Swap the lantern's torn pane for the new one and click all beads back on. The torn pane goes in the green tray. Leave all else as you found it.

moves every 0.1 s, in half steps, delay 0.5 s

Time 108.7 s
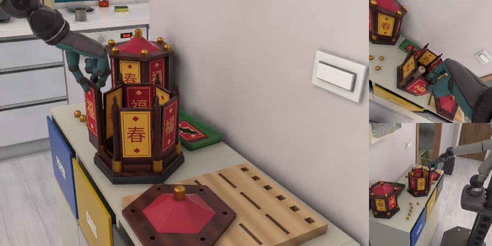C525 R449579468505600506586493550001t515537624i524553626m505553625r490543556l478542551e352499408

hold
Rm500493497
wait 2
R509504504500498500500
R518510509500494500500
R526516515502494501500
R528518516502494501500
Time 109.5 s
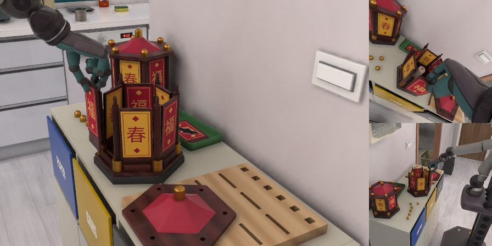C525 R450579468504600507586493550001t515537624i524553626m505553625r490543556l478542551e353499408

R526514515
R523512512
R520512510
R516514509
R511516505
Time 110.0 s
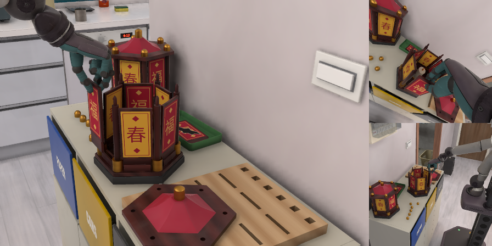C525 R452581470504600507585493552001t515537624i524553626m505553625r490543556l478542551e358497409

R506518502
hold
hold
hold
hold
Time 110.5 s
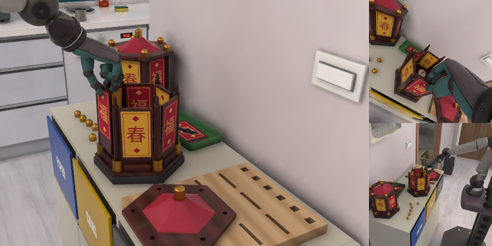C525 R456584472504600507584493553001t515537624i524553626m505553625r490543556l478542551e364497411

Rt501515495m500493496
R499502497
R499506497499500497500
R499510497
R499512497
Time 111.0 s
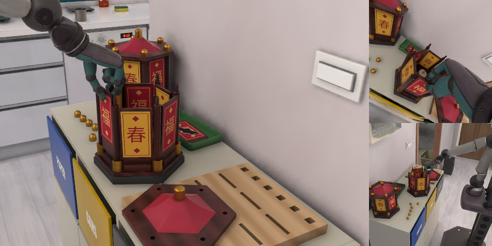C525 R457586473504600507584493553001t515537624i524553626m505553625r490543556l478542551e365497411

R501512498
R501512498
R501512498
R499514497
R499514497
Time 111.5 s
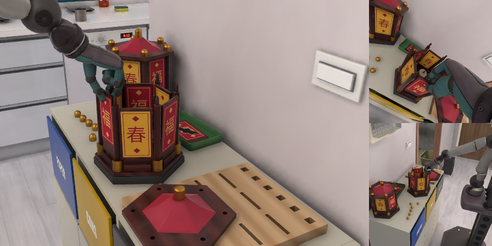C525 R457587473505600507584492553001t515537624i524552626m506553625r490543556l478542551e366497411

R499514497
R499514497
R499512497
R498508499
hold
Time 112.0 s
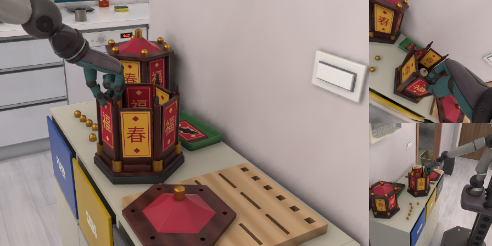C525 R457590473505600507584492553001t515537624i524553626m506553625r490543556l478542551e367497412

hold
hold
R501500498
hold
hold
hold
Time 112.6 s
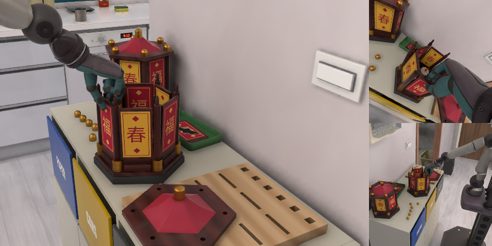C525 R457591473505600507584492553001t514537624i524552626m506553625r490543556l478542551e368496412

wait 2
Rt501510497i499494498m500495498
Rt500503499i500498499m500499499
Rt500499500i500501500m500501500
Rt500497500i500504500m500503500
Rt500495500i500506500m500506500
Rt501488500i499516500m500513500r500498503l500499501
R499498497t501492500i499512499m500510500r500498506l501498505
Rt500496500i500507499m500506500l500498504
Rl501499506
Rt500501500r500500502
R501494498r500500502l501500504
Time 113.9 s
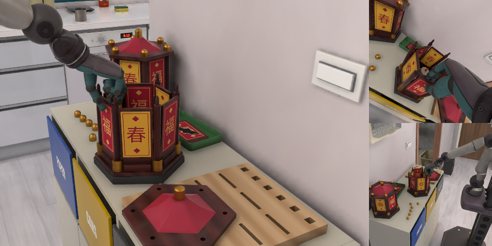C525 R457592473505600507584492553011t514532624i524558626m506559625r490542556l478542551e369496412

R501478498r500500502l500500502
R501460498r500500502
R499444497r500500502
R500438496t500495500i500504500m500505500
R512436486500504500500
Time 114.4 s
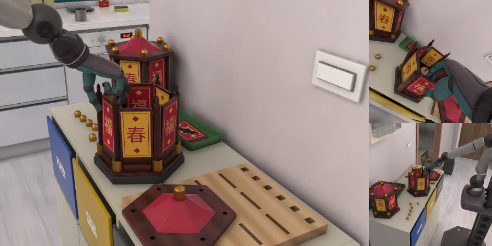C525 R457592472505600507584492553026t515526624i524568625m506567625r490540563l479539558e368496412

R528440468499506502500
R554450442499512502500t500499500
R572466419499518502500
R582488400497524503500
R584508392497526503500
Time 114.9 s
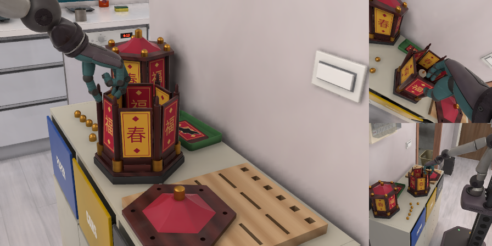C525 R457583472505600507584492553031t515524624i524570625m506570625r490540566l479539560e363497411

R581528388497528503500
R577546391497528503500
R574560394497528503500
R572572400497526503500
R569580405497526503500
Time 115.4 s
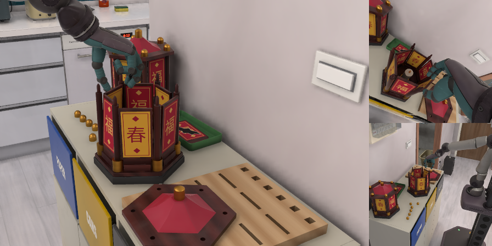C525 R470576458504600505590494543035t515522624i524572625m506572625r490540566l479539560e366497412

R569586412497526503500
R571590417497526503500
R568590424497524503500
R559582436497522503500
R547564450497518501500
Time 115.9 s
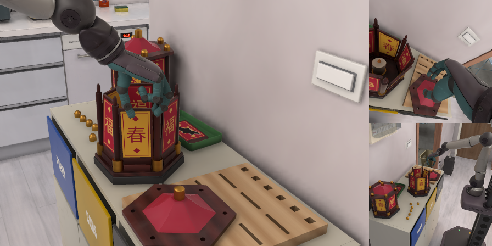C525 R485587438502600503597497526035t515522624i524572625m506572625r490540566l479539560e380497414

R528540468
R513520484
hold
hold
hold
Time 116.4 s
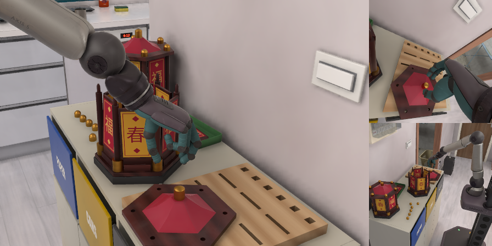C525 R497603425500600501599500512035t515522624i524572625m506572625r490540566l479539560e398501415

hold
hold
hold
R496498500
hold
hold
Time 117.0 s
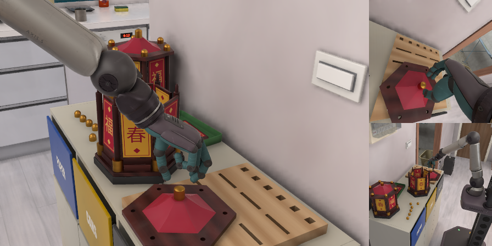C525 R499607422500600500600500508035t515522624i524572625m506572625r490540566l479539560e401502415

hold
R498500499
R498510499
R498522499
R498532499
R498534499
R498534499
R496532498
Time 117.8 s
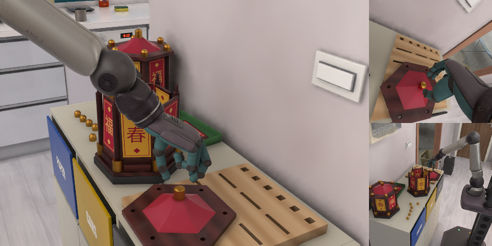C525 R499607423500600500600500508035t515522624i524572625m506572625r490540566l479539560e401502416

R497524497
hold
hold
Rt500506500i500496500m500495500
hold
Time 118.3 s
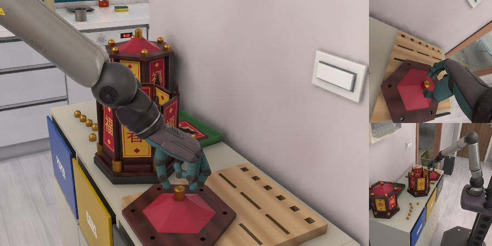C525 R499613423500600500600500508035t515522624i524572625m506572625r490540566l479539560e405503415

Rt500505500i500496500m500495500
Rt500504500i500496500m500495500
Rt500504500i500496500m500495500
Rt500504500i500496500m500495500
Rt500499500i500496500m500495500
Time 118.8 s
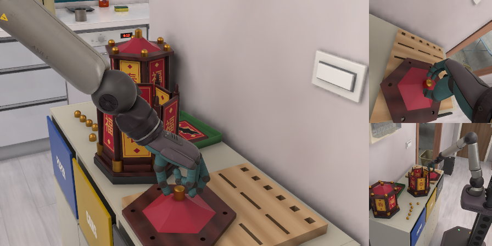C525 R499615422500600500600500508027t515526624i524569625m506568625r490540566l479539560e406504415

Ri500496500m500495500
Ri500496500m500500499
Ri500495500m500501499
Rt500502500i499500500m500498500
Rt501510498i499497499m500494499r500500499l500500499
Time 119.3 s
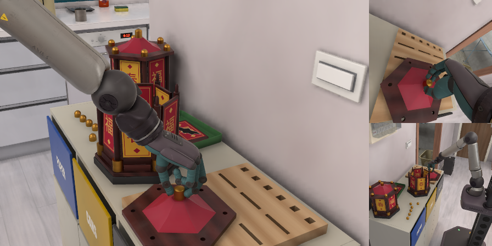C525 R499615422500600500600500508018t515529625i524563625m506561626r490540566l479539560e406504415

Rt501515496i499495498m500492498r500500497l501500497
Rt501516495i499493497m500492496
R498496499t501516495i498492497m500492496r500500497l501500497
R498484499r500500497
R498468499l500500498
R500452500t501516495m499491496r500500497l500500498
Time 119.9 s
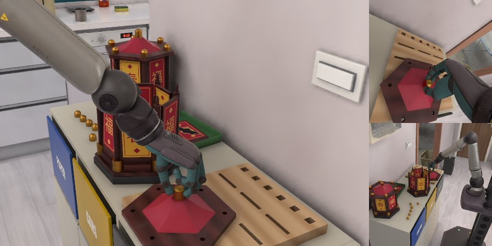C525 R499615422500600500600500508015t515529625i524560625m506560626r490540565l478539559e406504415

R497440501t501519494i499491497m499490495l500501498
R497416503t501521493i499490497m499489495r500501497l500501498
R495392507500498500500t502522492i498490496l500501498
R496368509l500501498
R494354510m500488494r500501499
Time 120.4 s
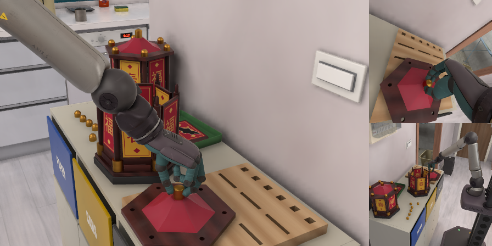C525 R499613422500600500600500508014t515530624i523560625m507560625r490540561l479540555e404503415

R492348514500496500500
R488346519
R481352531500496500500t501521493r499501499
R475360546500496500500
R461382573500494500500
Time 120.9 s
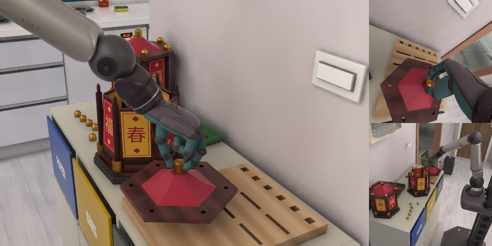C525 R499595424500600500600500509013t515531624i523560625m506560625r490541557l478541552e393499416

R453406598
R445436618
R442458630500496500500
R441476633
R439490637
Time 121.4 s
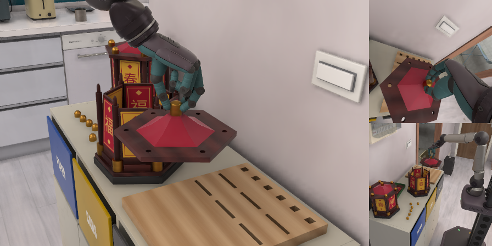C525 R496567429500600500599500511014t515531624i523559625m507560625r490542556l478541551e381497415

R441500638502498501500
R441508638
R446514631i499491497
R449518618500498500500
R461522588
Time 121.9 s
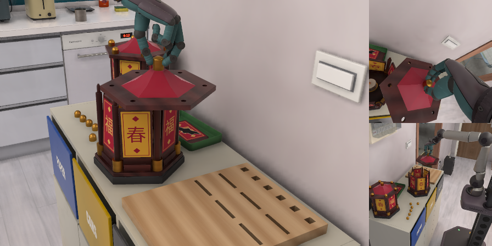C525 R486557453500600500599500514014t515531624i523559625m507560625r490542556l478541551e376497415

R474526557
R486526529
R494526510
R497518503
hold
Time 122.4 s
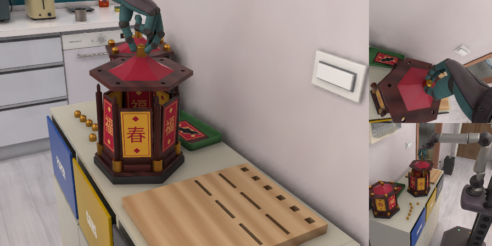C525 R475559478500600500599500515014t515531624i524559625m507560625r490542556l478541551e379497418

hold
hold
hold
hold
hold
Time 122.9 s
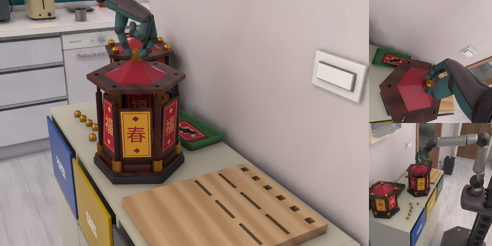C525 R473565484500600500599500515014t515531624i524559625m507560625r490542556l478541551e380497419

R500496496
Ri498492497m498487493
hold
R500496496
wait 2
R499500497502498501500
R502504496504496500500
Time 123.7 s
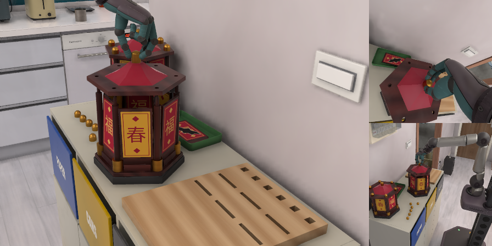C525 R473565484500600500599500515013t515531624i524559625m505559625r490542556l478541551e380497419

R502506496506494500500
R502508496506494500500
R499510497
R499512497
R499512497
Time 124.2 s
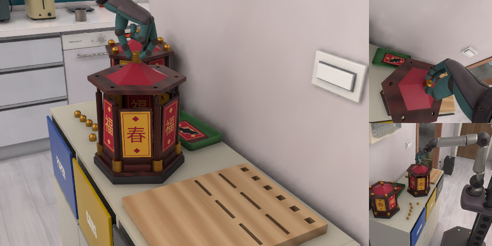C525 R473565484500600501599500516013t515531624i524559625m505559625r490542556l478541551e380497419

R499512497
R499510497
R497510497
R499510497
R499512497
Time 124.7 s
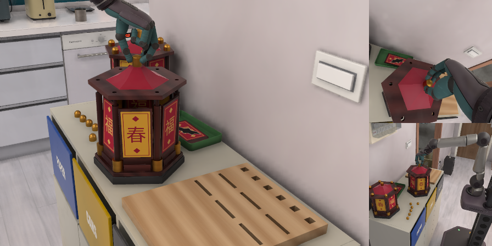C525 R473568484500600503598500519013t515531624i524559625m505559625r490542556l478541551e380497419

R499512497
R499512497
R499508497
hold
R499500497t500521492m501488494
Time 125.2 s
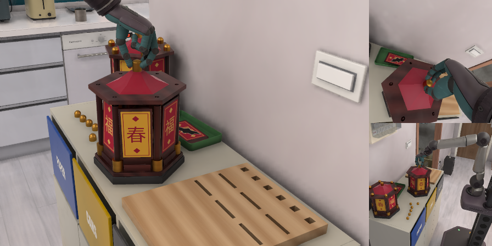C525 R473570484500600503598500519013t515531624i524559625m505559625r490542556l478541551e380497419

hold
hold
hold
R499500497t500516495i499494498m500491496
Rt500506499i500498500m500497499
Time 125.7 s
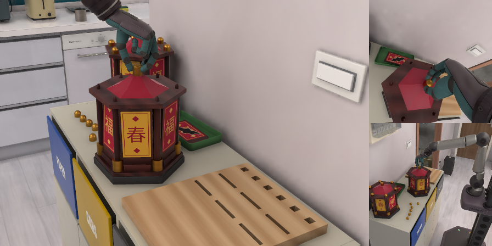C525 R473572484500600503598500519013t515531624i524559625m506559625r490542556l478541551e381497420

Rt500499500i500501500m500501500
Rt500497500i500503500m500503500
Rt500495500i500505500m500505500
Rt500492500i500510500m500510500r500500503l500499502
Rt500496500i499508500r500499504l501498505
Rm500505500r500500505l501498505
R499496497r500500504l500500502
R497480497r500500503l501499503
R494462500
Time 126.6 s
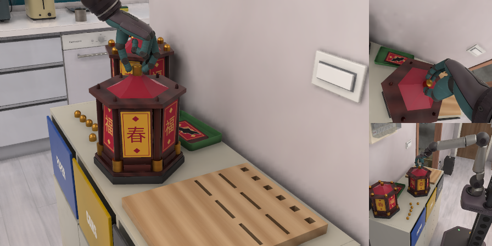C525 R473573484500600503598500519026t515524624i524566625m506566625r490542557l478541552e381497420

R476452510500496500500r500500502l501499502
R454454527500494500500l500500501
R424472547498490499500r500499501
R403494562498488499500r500499501l500501501
R391520570498486499500
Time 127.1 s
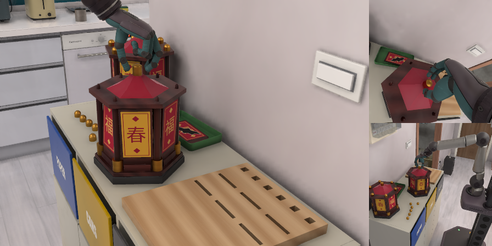C525 R473571484500600503598500519033t515523624i523570625m506571625r490542563l479539558e380497419

R390542572498484499500r500499501
R396564569498484499500
R404582564500484500500
R417598559500484500500
R430612553499484502500
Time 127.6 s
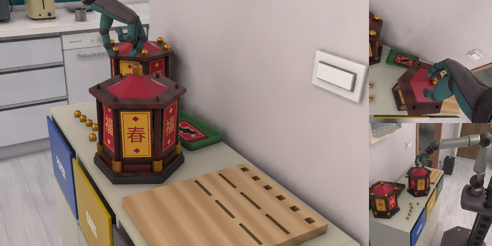C525 R460566493500600502597500524033t515523624i523570625m506571625r490541565l479539559e376497417

R446622547499486502500
R457628541500486500500
R470634535500488500500
R479638530500488500500
R489640526500488500500e552530589
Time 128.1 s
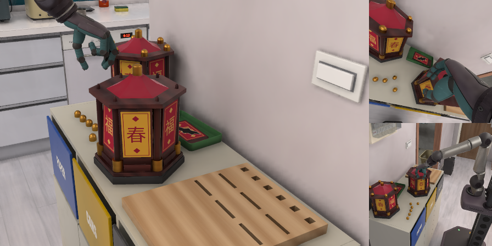C525 R442582505500600501594499535033t515523624i523570625m506571625r490540566l479539559e378497420

R496636520500490500500e549536592
R501618513500490500500
R502592510
R500558504
R500530500500498500500
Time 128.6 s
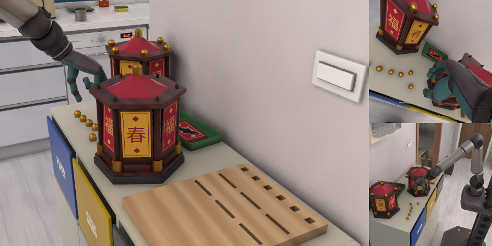C525 R436611514500600500590500543033t515523624i523570625m506571625r490540566l479539560e387501435

hold
hold
hold
hold
R499512497
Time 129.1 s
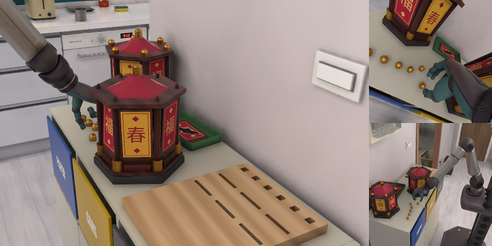C525 R436626516500600500589500546033t515523624i523570625m506571625r490540566l479539560e392506447

R501526498
R499540497
R501542498
R499532497
R499518497
hold
